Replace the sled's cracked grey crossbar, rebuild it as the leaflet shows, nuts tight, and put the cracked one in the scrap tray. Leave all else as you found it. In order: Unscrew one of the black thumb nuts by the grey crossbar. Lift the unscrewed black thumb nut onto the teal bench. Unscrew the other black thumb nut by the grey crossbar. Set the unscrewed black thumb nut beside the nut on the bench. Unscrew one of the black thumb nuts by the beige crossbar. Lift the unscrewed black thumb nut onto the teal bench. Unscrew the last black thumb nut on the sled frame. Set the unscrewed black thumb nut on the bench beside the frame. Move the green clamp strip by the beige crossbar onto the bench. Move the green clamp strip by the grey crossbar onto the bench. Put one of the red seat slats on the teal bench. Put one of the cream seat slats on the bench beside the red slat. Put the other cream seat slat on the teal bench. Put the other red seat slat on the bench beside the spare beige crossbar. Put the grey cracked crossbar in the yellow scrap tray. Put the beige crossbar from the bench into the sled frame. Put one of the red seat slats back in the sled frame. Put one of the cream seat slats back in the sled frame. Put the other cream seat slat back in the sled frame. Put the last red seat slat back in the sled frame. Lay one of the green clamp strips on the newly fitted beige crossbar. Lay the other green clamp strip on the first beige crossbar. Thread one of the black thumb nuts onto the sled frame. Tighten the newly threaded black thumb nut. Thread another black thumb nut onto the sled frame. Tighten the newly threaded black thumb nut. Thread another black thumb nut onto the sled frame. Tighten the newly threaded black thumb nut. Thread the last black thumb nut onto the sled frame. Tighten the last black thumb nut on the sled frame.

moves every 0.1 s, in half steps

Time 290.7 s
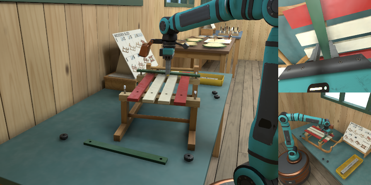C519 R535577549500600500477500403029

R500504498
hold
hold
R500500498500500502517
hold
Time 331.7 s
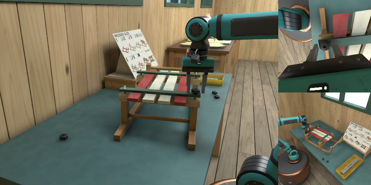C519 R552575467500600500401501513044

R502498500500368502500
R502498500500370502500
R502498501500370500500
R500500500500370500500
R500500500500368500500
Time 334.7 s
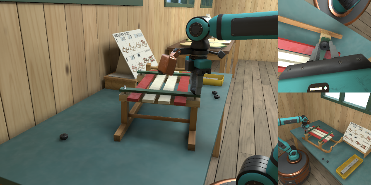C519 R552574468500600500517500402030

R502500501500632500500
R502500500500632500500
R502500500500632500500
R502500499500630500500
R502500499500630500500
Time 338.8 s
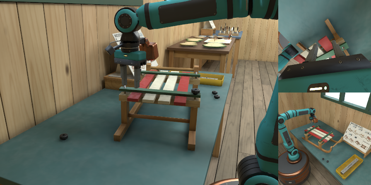C519 R487567464501600500415501552048

R348498491500386503500
R351500491499388503500
R350506491499388502500
R350518491498386502500
R352530493500386502500
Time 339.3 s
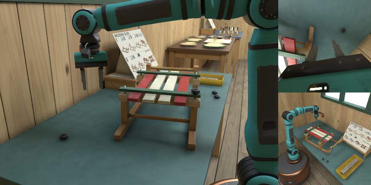C519 R452569462501600500406501466048

R361552493499390502500
R375572495498394504500
R396598496498408503500
R417616497500426503500
R445622497500450503500
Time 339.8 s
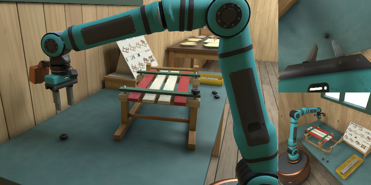C519 R427589460501600500452501412048

R468616501499472503500
R487592502499488503500
R497564503
R503534501
R503512501
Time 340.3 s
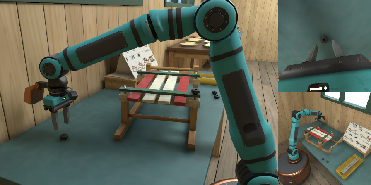C519 R424606460500600500460500408048

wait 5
R503496501
hold
hold
hold
R503510501
R503526501
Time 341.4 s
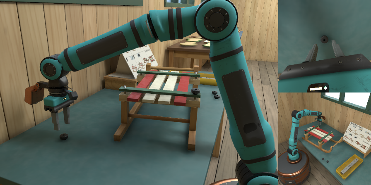C519 R424607460500600500460500408048

R503546501
R503554501
R503550501
R503538501
R502520499500500500500
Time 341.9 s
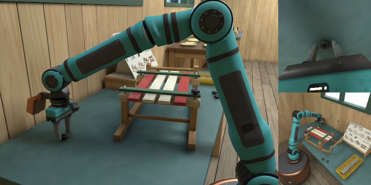C519 R424618461500600500460500408048

hold
hold
hold
R503498501500500500460
R501498502500500500460
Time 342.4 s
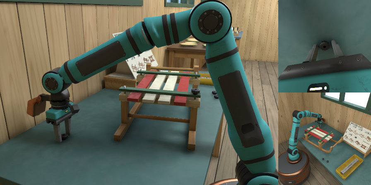C519 R424619461500600500460500408035

R501498502500500500460
R502496499500500500490
R502496499500500500490
R502496499500500500490
hold
R503492501
R503484501
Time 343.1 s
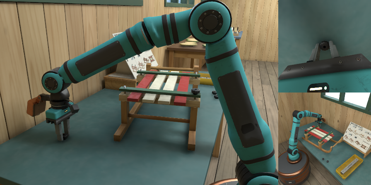C519 R424618461500600500460500408031

R503472501
R500462500
R500462500
R502470499
R502482499
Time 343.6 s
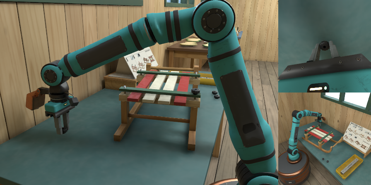C519 R424612461500600500460500408031

hold
hold
hold
R503484501
R503468501500496500500
R505436502500482500500
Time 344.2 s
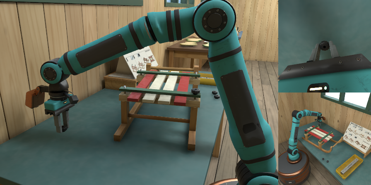C519 R424609461500600500460500408031

R505412502500464500500
R510392505500436500500
R514384506500412500500
R522386508498396500500
R526390509498390500500
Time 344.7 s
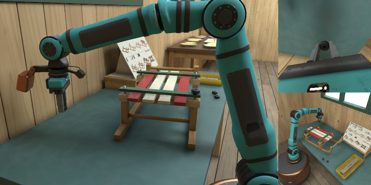C519 R427587462500600500512500401031

R535394512500388500500
R543400517500388500500
R554406521500390500500
R565418527498390499500
R578432532500390500500
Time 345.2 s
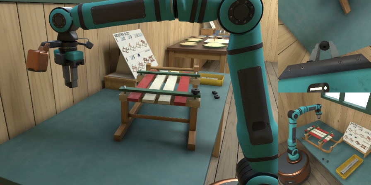C519 R437565466499600500584500446031

R588448537500388500500
R596466538500388500500
R601480539502388498500
R603490540502390498500
R607496542502392498500
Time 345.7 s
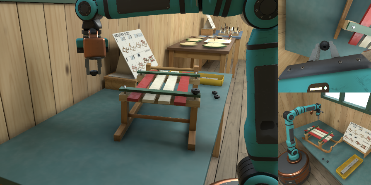C519 R458558474499600500595501531031

R613500546501404498500
R616504546501422498500
R604510541501452498500
R583516532501476499500
R550524519
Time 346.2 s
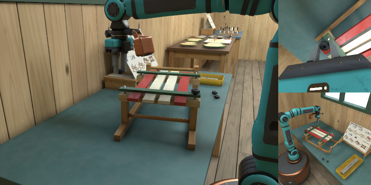C519 R479559483499600499566501575031

R523526509
R507518502
R504508499
hold
hold
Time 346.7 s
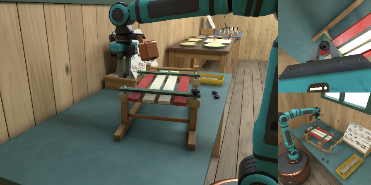C519 R484563485500600500565500576031

hold
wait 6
R502510499
R502526499
R500538500
R500542500
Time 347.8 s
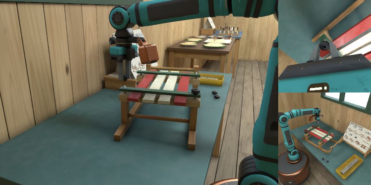C519 R483567485500600500565500576031

R502534499
R502524499
R503512497
hold
hold
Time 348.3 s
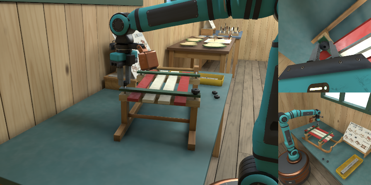C519 R483572485500600500565500576031

R502496499
R502486499
R502468499
R504452499
R503454500
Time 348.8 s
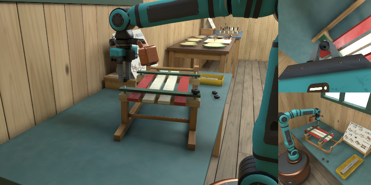C519 R484566485500600500565500576031

R502464499
R502480499
hold
hold
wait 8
R502512499
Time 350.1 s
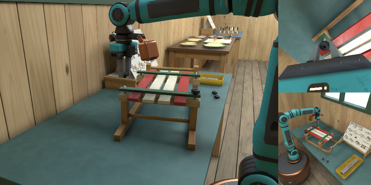C519 R484563484500600500565500576031

R502526499
R502538499
R502540499
R502534499
R500524500
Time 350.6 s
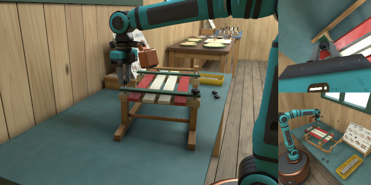C519 R483571484500600500565500576031

R502512499
hold
hold
hold
hold
R500504500
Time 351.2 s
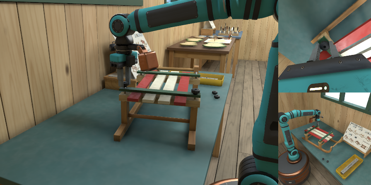C519 R483573484500600500565500576031

R501508502501506502500
R501508502500534500500
R501502502500566500500
R501500501500598500500
R502500501500616500500
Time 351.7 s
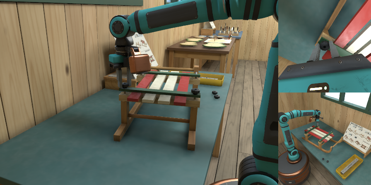C519 R484574484500600500591500542030

R502500501500626500500
R502500501500628500500
R504500501500630500500
R504500500500630500500
R504500501500630500500
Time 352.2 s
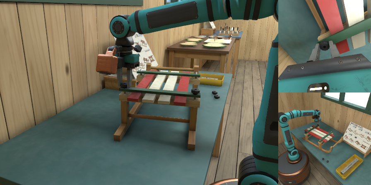C519 R484574484500600500584500445030

R504500500500628500500
R504500499500628500500
R503500500500628500500
R503500499500630500500
R502500499500630500500
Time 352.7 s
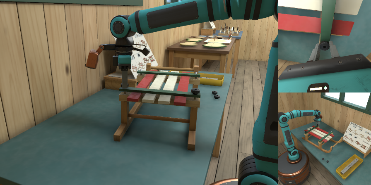C519 R484574484500600500498500400030

R504500498500630500500
R504500498500628500500
R503500497500628500500
R503500498499628498500
R501500499499628499500
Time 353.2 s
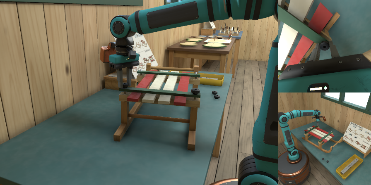C519 R484574484500600500414500449030

R501500498498628499500
R501500498500630500500
R500500498500630500500
R500500498500628500500
R500500498500628500500
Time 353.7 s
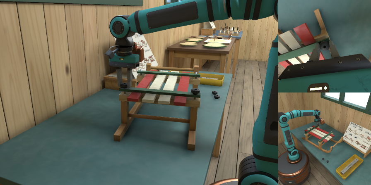C519 R484574484500600500411500546030

R500500500500628500500
R500500500498628501500
R500500500499628501500
R500500500500618500500
R500500500500604500500
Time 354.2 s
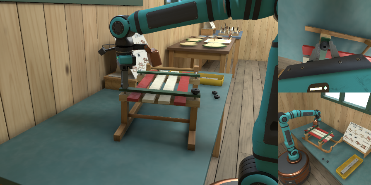C519 R483574484500600500480500598030

R500500500500572500500
hold
hold
hold
hold
R500500500500500500514
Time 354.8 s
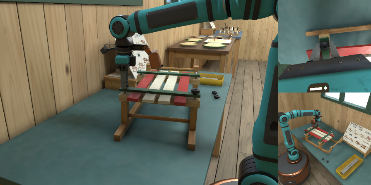C519 R483574484500600500512500599030

hold
hold
hold
R504498498500488502500
R502498498500456502500
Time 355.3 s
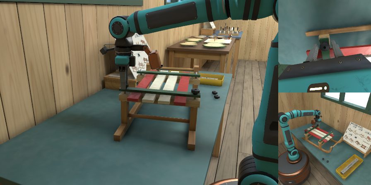C519 R483574484500600500510500599044

R502498500500422500500
R502496500500394500500
R502498500500380500500
R502496499500374500500
R503498499502372501500
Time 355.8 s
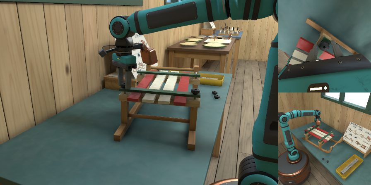C519 R483574484500600499437501578044

R501498498502372501500
R502498499501370502500
R502496499500370500500
R502496499500372500500
R502496498500372502500
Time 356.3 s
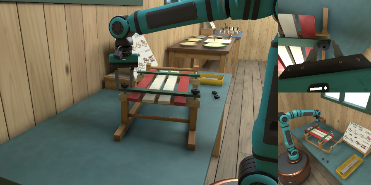C519 R483574484501600500401501486044

R502498498500372502500
R503498499499372502500
R503498499500372500500
R503498500501372501500
R502496499501372502500
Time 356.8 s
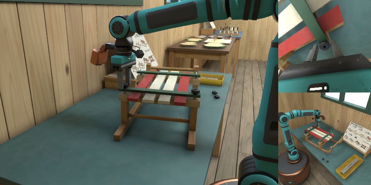C519 R483574484500600500459500409044

R502496499498372501500
R502498500498372500500
R502498500500370500500
R502498500500370500500
R503496499500372500500
